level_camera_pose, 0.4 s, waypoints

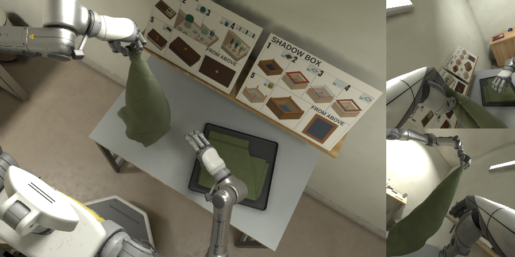R 95 1209 359, -43 64 63, -37 -77 53, 85, tips 10 0 134, 25 102 136, 7 102 135, -12 102 131. L -108 829 521, 17 98 4, -95 17 -25, 0, tips 18 -47 132, 18 -60 135, 7 -59 135, -11 -54 131. Base. Camera 2322, 7 94 34, 100 -8 0
R524802340457564563463423553085t500500500i500500500m500500500r500500500 L473707380517598504405517475000t500500500i500500500m500500500r500500500 B500500500

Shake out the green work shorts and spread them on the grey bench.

Lt502476489i503519492m499508496r500499500
